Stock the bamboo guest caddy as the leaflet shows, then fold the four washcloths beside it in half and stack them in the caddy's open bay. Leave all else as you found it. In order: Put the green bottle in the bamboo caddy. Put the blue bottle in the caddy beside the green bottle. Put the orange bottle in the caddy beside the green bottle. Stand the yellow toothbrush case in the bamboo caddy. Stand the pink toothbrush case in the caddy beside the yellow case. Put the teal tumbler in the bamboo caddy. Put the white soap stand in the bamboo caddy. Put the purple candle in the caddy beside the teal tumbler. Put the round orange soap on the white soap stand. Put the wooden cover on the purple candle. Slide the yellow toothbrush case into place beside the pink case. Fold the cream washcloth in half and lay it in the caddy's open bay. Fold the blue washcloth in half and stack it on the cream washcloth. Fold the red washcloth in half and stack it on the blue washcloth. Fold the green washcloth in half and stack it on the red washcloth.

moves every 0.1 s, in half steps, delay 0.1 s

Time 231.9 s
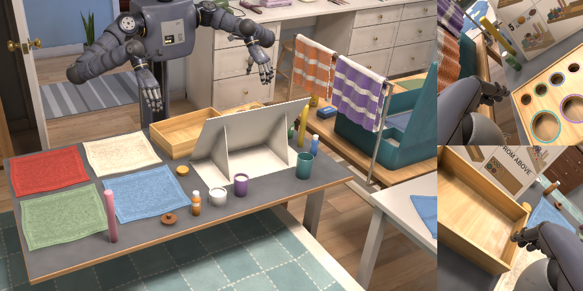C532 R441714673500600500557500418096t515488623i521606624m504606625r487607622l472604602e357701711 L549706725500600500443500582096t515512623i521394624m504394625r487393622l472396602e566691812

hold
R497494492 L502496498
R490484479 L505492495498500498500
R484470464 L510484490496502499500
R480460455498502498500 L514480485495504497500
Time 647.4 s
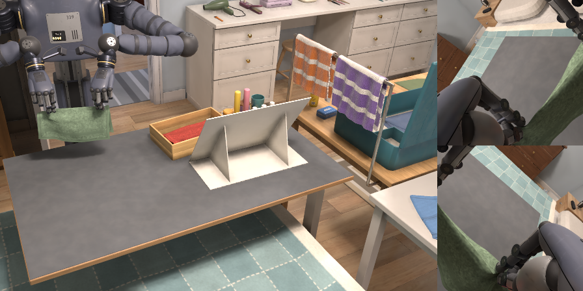C532 R361691609500600499549499413000t515538625i525549625m506551626r490543556l478542551e271661614 L403690617500600500512500599000t516463625i526452625m506451625r490457556l478458551e475655682

hold
B500500503
B500500514
B500500530
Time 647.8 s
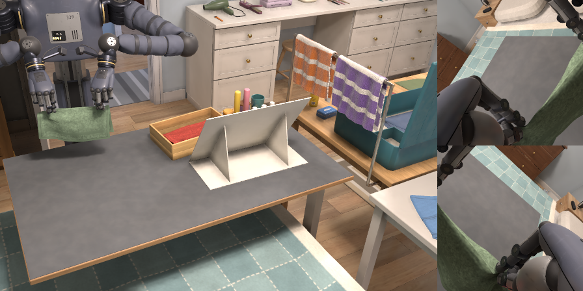C532 R362691609500600499549499413000t515538625i525549625m506551626r490543556l478542551e272661614 L403690617500600500512500599000t516463625i526452625m506451625r490457556l478458551e475655682

R500500500 B500500544
R502500502 L509498503 B500500556
B500500564
B500500569
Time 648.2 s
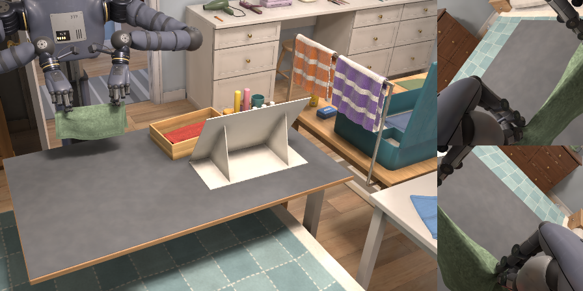C532 R378691612500600499562499421000t516538625i525549625m506551626r490543556l478542551e286661605 L418690627500600501497499600000t516463625i526452625m506451625r490457556l478458551e479655699

B500500570
R498500498 L502500502 B500500568
B500500562
B500500553
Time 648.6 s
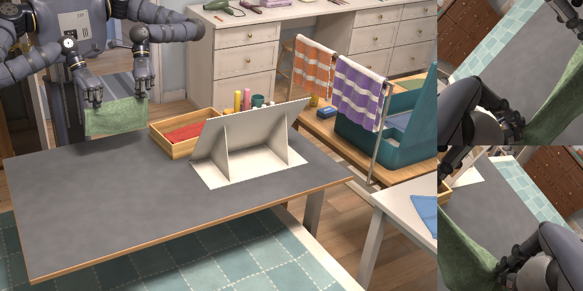C532 R401691621500600499577499436000t516538625i525549625m506551626r490543556l478542551e312661595 L436690644500600500476500597000t516463625i526452625m506451625r490457556l478458551e481655727

R496500499 B500500541
B500500527
B500500511
R493500495 L500498498
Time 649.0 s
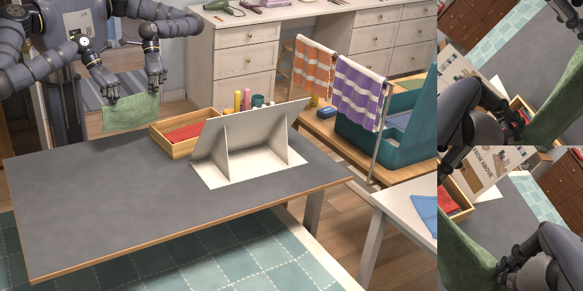C532 R411691628500600499583499445000t516538625i525549625m506550626r490543556l478542551e329661591 L444690655500600500465500594000t516463625i526452625m506451625r490457556l478458551e479655745

hold
hold
hold
hold
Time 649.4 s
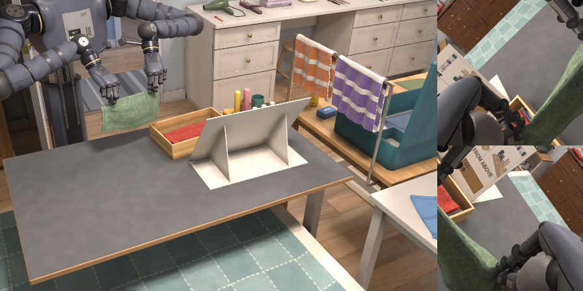C532 R411691627500600499583499445000t516538625i525549625m506550626r490543556l478542551e329661591 L444690654500600500466500594000t516463625i526452625m506451625r490457556l478458551e479655745

R500500500500500500500 L500500500500500500500
hold
R501500506 L505500507
R507500519 L512500520
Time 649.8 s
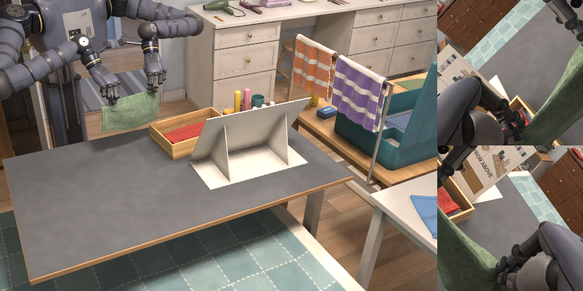C532 R411690628501600500583499444000t516538625i525548625m506550626r490543556l478542551e329661591 L444690654500600500466500594000t515463625i526452625m506451625r490457556l478458551e479655744

R516502534498502500500 L520500535500502498500
R522502547498504500500 L529502548498504498500
R528502556 L534502557
R529502562498502498500 L537502563498502500500
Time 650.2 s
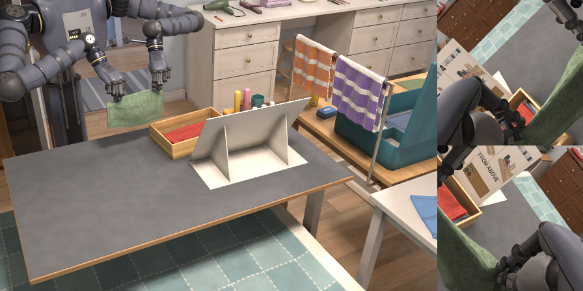C532 R415691636501600499582499443000t516538625i525548625m506550626r490543556l478542551e337663594 L448691662500600499467501595000t515463625i526452625m506451625r490457556l478458551e479654754

R530502566498504498500 L537504563500504498500
R530502566e579500535 L538502565500504498500
R532504566500504500500e578478531 L538502565498504498500
R532504566500504500500e578460529 L538504565
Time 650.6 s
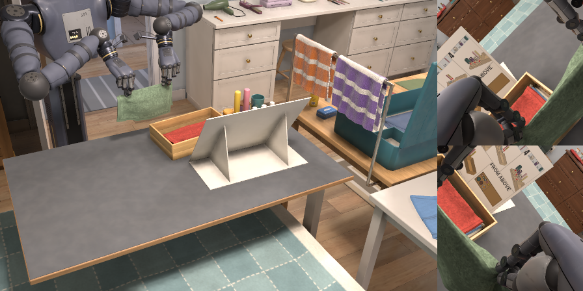C532 R422692650501600498581498441000t516538625i525549625m506550626r490543556l478542551e354665601 L456692675501600498470502595000t515463625i526452625m506451625r490457556l478458551e476650773

R531504564498504500500e577454533 L540504564500504498500
R533506559e569452533 L539506560
R534510553500502498500e561450534 L540510554
R533514547e553452534 L539516548498500498500
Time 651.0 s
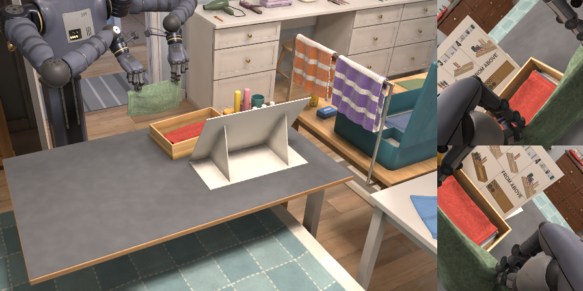C532 R430693664502600497579497439000t516538625i525549625m506551626r490543556l478542551e371656608 L464693688502600497472503596000t515463625i526452625m506451625r490457556l478458551e470643791

R534518543500500500500e547464537 L538518544
R535518541498498500500e539492540 L538518544
R535520541e532518543 L540520542
R535522539500500498500 L539520540500500498500
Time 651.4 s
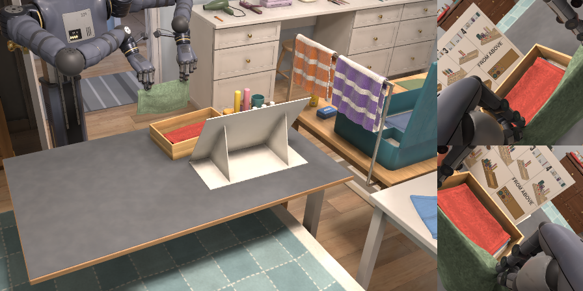C532 R438697674502600496579496439000t516538625i525548625m506551626r490543556l478542551e382649616 L472697698502600496472504596000t515463625i526452625m506451625r490457556l478458551e463638801

R530526531 L532524533
R520532519500500498500 L522532523498500498500
R512536508498500498500e499538516 L514534510
R506536499e490552512 L509534503
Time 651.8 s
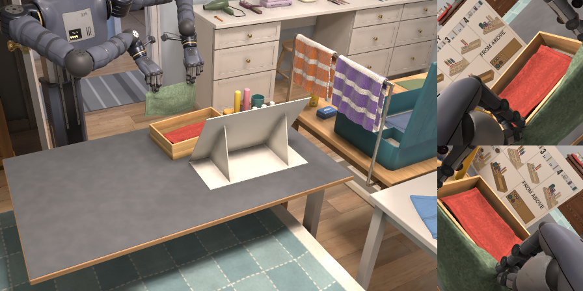C532 R443703680503600495579494439000t516538625i525548625m506551626r490543556l478542551e386654624 L478703703503600495472506596000t515463625i526452625m506451625r490457556l478458551e460635805

R504532497e487546506 L506528497500500498500
R501522496e489534504 L502522498
R499514496e490522502 L500514500
L500504502
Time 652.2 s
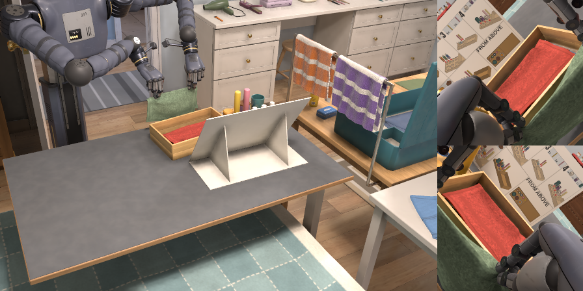C532 R444709680503600495579494439000t516538625i525548625m506551626r490543556l478542551e384663626 L479709703503600495472506596000t515463625i526452625m506451625r490457556l478458551e461637804

hold
hold
hold
hold
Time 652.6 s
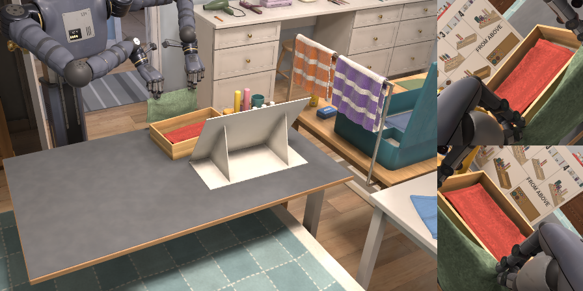C532 R444709680504600495579494439000t516538625i525548625m506551626r490543556l478542551e384664626 L479709703504600495472506596000t515463625i526452625m506451625r490457556l478458551e461637804

hold
hold
R503502491498500498500 L505502493498500498500
R507506484 L512506486
R514512475496500499500e489514494 L516512477498500498500
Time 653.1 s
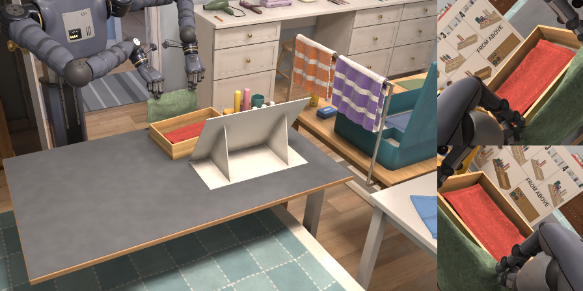C532 R445710679504600494579493439000t516538625i525548625m506551626r490543556l478542551e384664626 L480710702504600494472507596000t515463625i526452625m506451625r490457556l478458551e461637804

R519516470495500497500e485524495 L520514472495500497500
R520516466495500497500e486516490 L521516468495500495500
R520518464495500497500e488508488 L522516466495500495500
R522518464493498495500e484514491 L522516466493500497500
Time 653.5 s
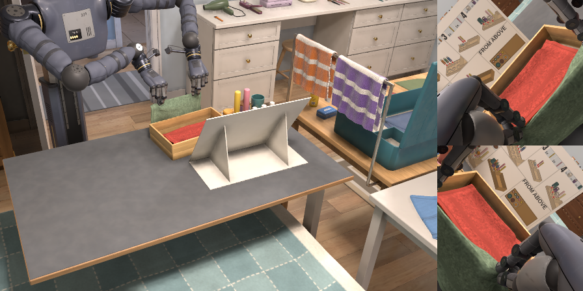C532 R449713672506599491578489439000t516538625i525548625m506551626r490543556l478542551e381668625 L484713696506599491472511595000t515463625i526452625m506451625r490457556l478458551e464641799

R522518462e483522495 L522518466493500497500
R522518464495500497500e485518495 L522518466495500495500
R520518464493500495500e491506493 L523516468495500495500
R519518466493500495500 L523516470493500495500
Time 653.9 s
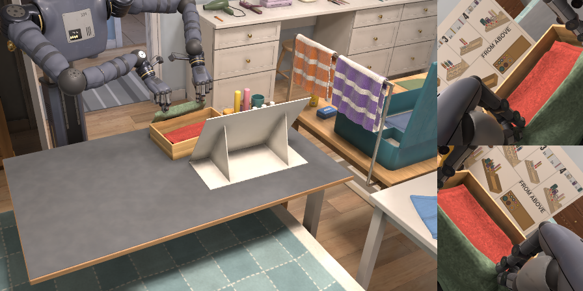C532 R455717664509599487578485440000t516538625i525548625m506551626r490543556l478542551e378671624 L489717688509599486473516595000t515463625i526452625m506451625r490457556l478458551e468647793

R519516468493500495500 L520516472493500495500
R517516471491500493500 L518514475493500493500
R517516471491500493500 L518514475493500493500
R518516473493500495500 L520516474491500493500
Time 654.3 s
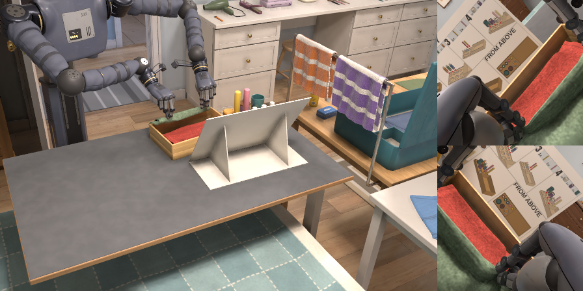C532 R459720658513597481578478441000t516538625i525548625m506550626r490543556l478542551e378671623 L494721681513597481473522594000t515463625i526452625m506451625r490457556l478458551e470651788

R517516471493500495500 L520514472491500495500
R515516471491500495500 L518514475493500495500
R516516473491500495500e500498498 L518514475493500493500
R516516473493500495500e502496498 L518516477493500493500
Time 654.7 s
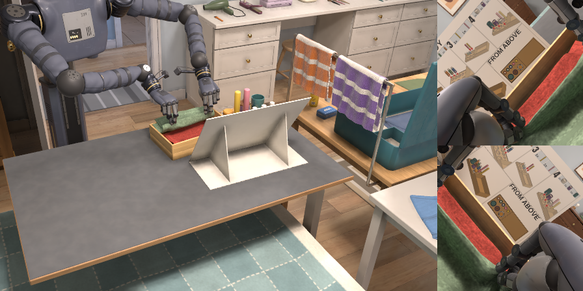C532 R463724652516596475577472442000t516538625i525548625m506550626r490543556l478542551e377672623 L498724675516596475474528592000t515463625i526452625m506451625r490457556l478458551e471656784

R516514475493500495500 L517514479493500495500
R516514475493500495500 L516512477493500495500
R514514475493498495500e492514503 L516514477493500495500
R512514476e489520504 L515512479
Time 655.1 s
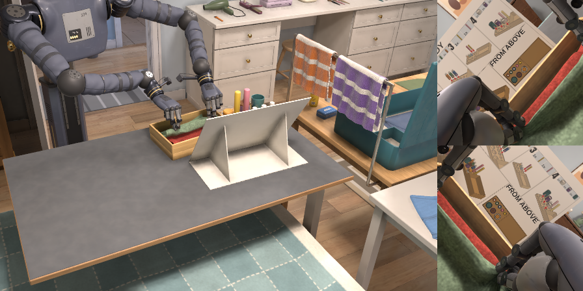C532 R467727646520594470576466444000t516538625i525548625m506550626r490543556l478542551e378672623 L502727670520593470476534591000t515463625i526452625m506451625r490457556l478458551e471662780

R510512478498500498500e492516503 L513508481
R511510480 L511508484500500498500
R509508484 L510508486
R506504489 L509506492
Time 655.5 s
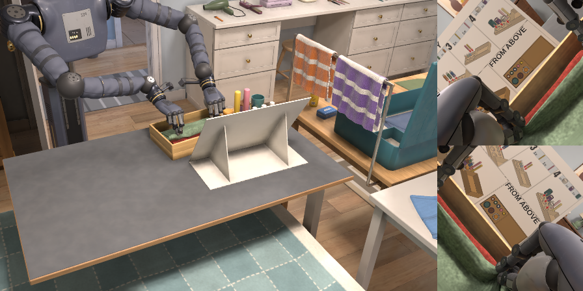C532 R470729642520593469575465444000t516538625i525548625m506550626r490543556l478542551e376675624 L504729665521593469476535590000t515463625i526452625m506451625r490457556l478458551e471665775

R503504491 L505502495
R501502494
hold
L500500500
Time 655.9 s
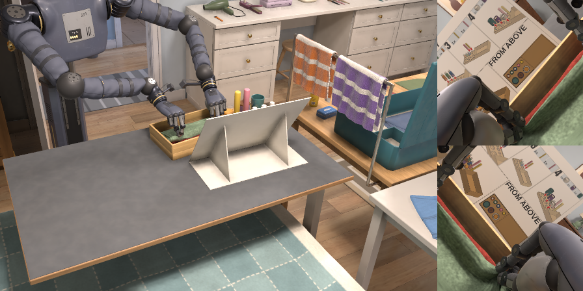C532 R470730641521593469575465444000t516538625i525548625m506550626r490543556l478542551e376675624 L505730664521593469476535590000t515463625i526452625m506451625r490457556l478458551e472665773

hold
hold
R500500498 L502500500
R501502496e495512505 L502502500
R503506495498500498500e491518508 L504504499498500498500
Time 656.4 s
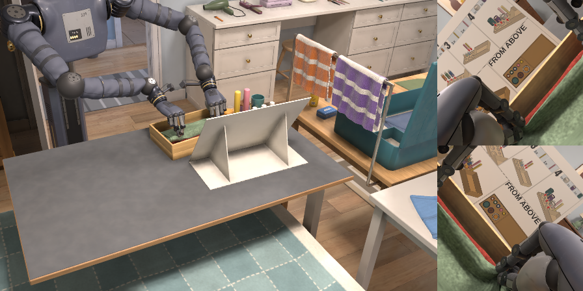C532 R470730641521593469575465444000t516538625i525548625m506550626r490543556l478542551e376675624 L505730664521593469476535590000t515463625i526452625m506451625r490457556l478458551e472665773

R503508493e493516507 L504508499
R505508493 L504508497
R505508493 L506508497
R503508495 L504506497
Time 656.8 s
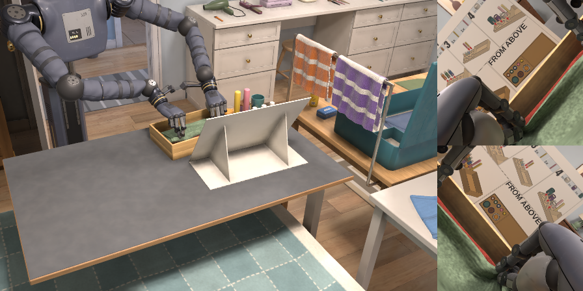C532 R472731640521592468575464445000t516538625i525548625m506550626r490543556l478542551e375678626 L506731664521592468476536590000t515463625i526452625m506451625r490457556l478458551e471666772

R501506496498502498500e495514509 L502504500
L502502500498500498500
R498502498500500500500
L500502502
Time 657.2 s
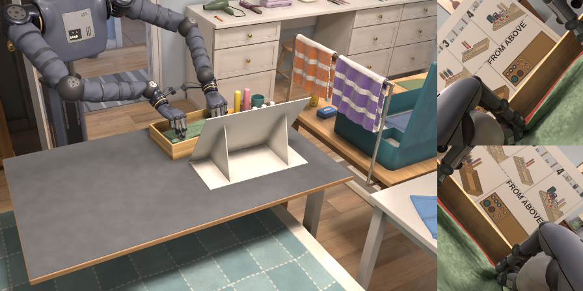C532 R472732639522592467574463444000t516538625i525548625m506550626r490543556l478542551e375680628 L507732663522592467476537590000t515463625i526452625m506451625r490457556l478458551e471667772

hold
Rt503534484
R500500498t502524489i497494497m500492494r500499502l500499501 Lt502478491i495507497m499506495r500501502l500501501
Rt500503497i499507500m500507498r500498506l501498503 Lt500497497i498492500m500491499r500502505l501501503
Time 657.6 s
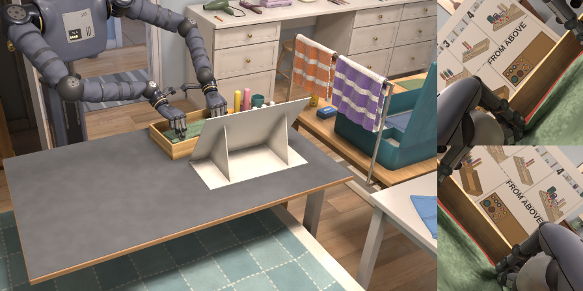C532 R472732639522592468575463445000t516538625i525548625m506551626r490543556l478542551e375680627 L506732663522592467477538590000t515463625i526452625m506451625r490457556l478458551e471668772

Rt499488499i499518500m500515499l501498507 Lt500512500i499482501m500482501r500504507l501502507
Rt499484500i499516500m499517500r500499507l500499504 Lt500515500i499482500m500482500r500502507l500501505
Rt499482501i498516499m500515501 Lt499516501i499484499m500486501r500501505l500501503
Rt500492500i499507499m500506500r500499503l500500502 Lt500507500i499493499m500495500r500499503l500500502
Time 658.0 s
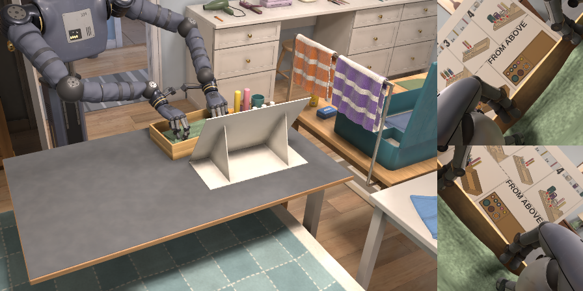C532 R472732639521592468575463444023t515528624i525566626m506567625r490540564l478540557e375680627 L507733663522592467476537590024t515472624i524434626m506433625r490460563l478460557e471668772

Rt500498500i499502500m500501500r500500502 Lt500502500i500499499r500500502
Rt500501500i500499500 Li500501500m500501500l500500502
Rl500500501
hold
Rl501500501 Ll501500501
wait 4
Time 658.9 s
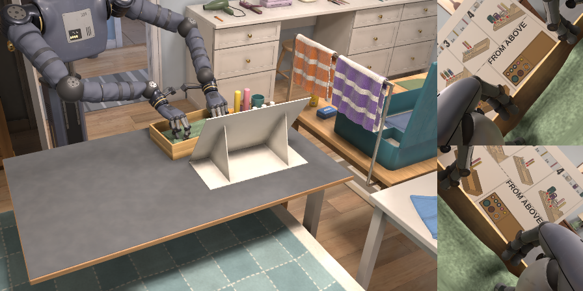C532 R472732639522592468575463445030t515524624i523569625m506570625r490540566l479539559e375680627 L507733663522592467477538590031t515476624i524430625m506431625r490460566l479461560e471668772

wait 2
R498488502 L498488500502500502500
R495476505502500502500 L496474503
R491462506505500503500 L493462507505500503500
R490454510507500503500 L490452510507500505500e514454512
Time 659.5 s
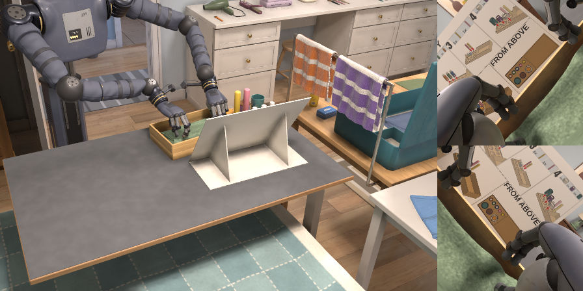C532 R471729640521593469575464444030t515524624i523569625m506570625r490540566l479540559e375679626 L506729664521593469476536590031t515476624i524430625m506431625r490460566l479461560e472665773

R484448513507500505500 L482448513509500505500e513450514
R476450516510500508500 L474452517509500507500
R469452520512500508500 L469454518512500508500
R463458523512500508500 L465456520512500508500
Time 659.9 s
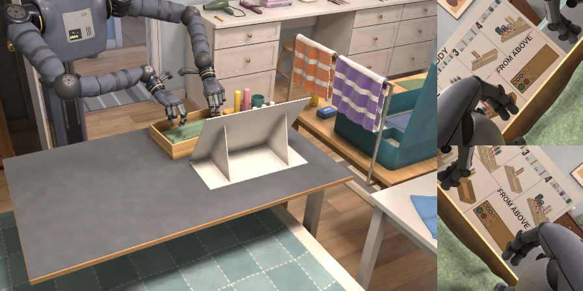C532 R467718643517595475576471442030t515524624i523570625m506570625r490540566l479540559e374676622 L502718667517595475475529592031t515476624i524430625m506431625r490460566l479461560e474656776

R463462523512500508500e495488483 L464460525512500508500
R464464527512500508500 L462466529512500508500
R463470535507500507500 L461470533509500507500
R462474539505500505500 L462474537505500505500
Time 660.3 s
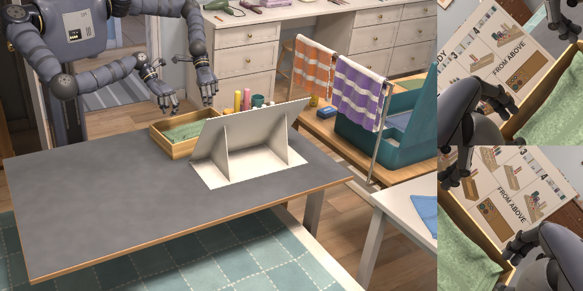C532 R459710649512598483578480440030t515524624i523570625m506570625r490540566l479540559e372674619 L493710673512598483473519594031t515476624i524430625m506431625r490460566l479461560e474649781

R463478543505500503500 L462476541505500503500
R463480543505500503500 L463480543505502503500
R466482538505500503500e507498507 L466482538505502503500
R471484533503500504500 L471484531505500503500
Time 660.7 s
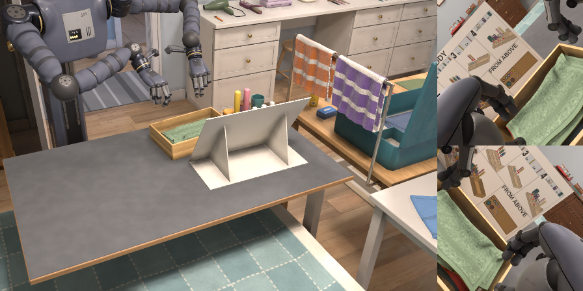C532 R450705659509599487578484440030t515524624i523570625m506570625r490540566l479540559e373675620 L485705683509599486473516595031t515476624i524430625m506431625r490460566l479461560e470645790

R480488524503500504500 L480488524
R487492517 L487492517502500502500
R491496508 L491496508
R496500503
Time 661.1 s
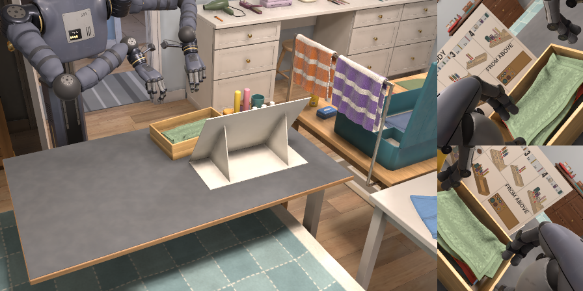C532 R446702664508599488578487440030t515524624i523570625m506570625r490540566l479540559e374675622 L481703688508599488473513595031t515476624i524430625m506431625r490460566l479461560e468642795

hold
hold
R495500497 L499506492t500497500i500503500m500504500
R489500496 L497510484t500496500i500504500m500505500
R484500493 L496516476500500502500i500504500
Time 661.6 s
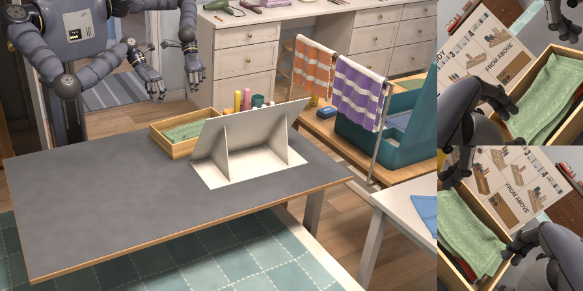C532 R445703664508599488578487439030t515524624i523570625m506570625r490540566l479540559e374675621 L481703687508599489473513595030t515476624i524431625m506431625r490460566l479461560e468642794

R480498489 L495520468502500502500t500497500i500504500m500505500
R478498488 L492524465t500497500i500504500
R476498488 L492526465502500500500i500504500
R474498490 L493528463t500497500
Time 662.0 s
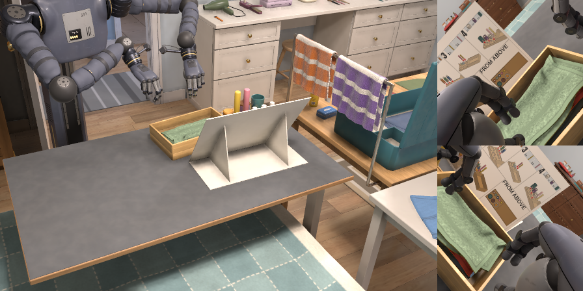C532 R441702662508599488578487439030t515524624i523570625m506570625r490540566l479540559e371676619 L479707681507599490473512595020t515471624i524436625m506438625r490460566l479461560e471646788

R474498488 L493526463502500502500i500501500m500502500e516518461
R474498488 L494528465t500492498i499503499m500505498r500499498l500500498e514516461
R476500488 L494530467t500499500i500501500m500501500r500499500l500501500
R476500490 L493534471502500502500t500494498i500504499m500502499r500500499l500500499
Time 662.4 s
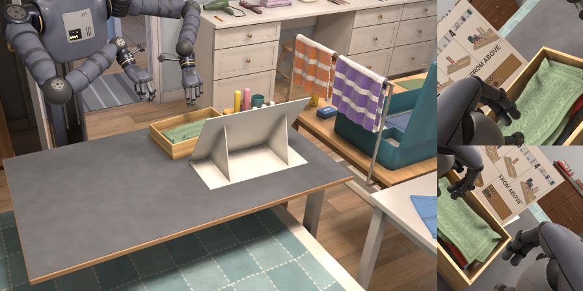C532 R435702659508599488578487439030t515524624i523570625m506570625r490540566l479540559e366677616 L478714673506599491473510596013t515468624i524439625m506440625r490460566l479461559e474651779

R474498490 L496536476505500503500t500502501i500499501m500498501r500500501l500500501
R474498488 L498538478t500502501i500498501m500497501
R474500488e481496483 L498540478502500502500m500497501r500500501
R474498490 L499542480504500501500
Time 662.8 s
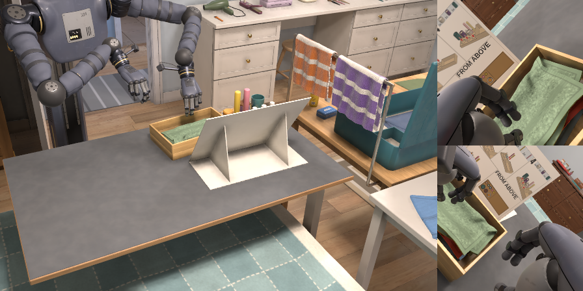C532 R430702657508599488578487439030t515524624i523570625m506570625r490540566l479540559e362678613 L477722667504600493472508596011t515466624i523440625m506440625r490460566l479461559e475656771

R474496490 L499540484504500501500
R476498492 L500538490
R481500493 L499534496
R485498496 L500526498
